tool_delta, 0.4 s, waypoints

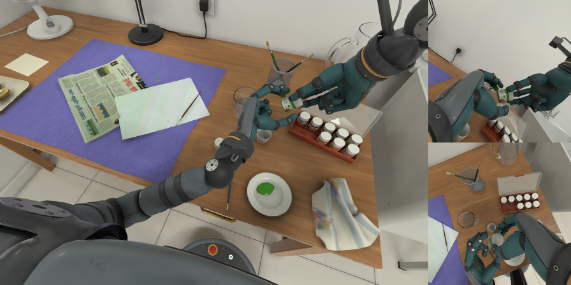R 186 309 303, -70 70 9, 68 63 38, 25, tips 16 25 124, 24 65 125, 6 66 125, -10 43 56, -22 42 51. L 165 328 304, 94 8 32, 28 31 -91, 44, tips 15 -17 124, 23 -76 125, 6 -76 125, -10 -41 66, -21 -39 60. Camera 1280, 0 85 53, 100 0 0

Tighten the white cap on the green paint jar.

R500500500500500500485t501513497i499494498m500495498r500500499l500500500 L500500490500500500502t500501500i500500500m500500500r500500499l500500500
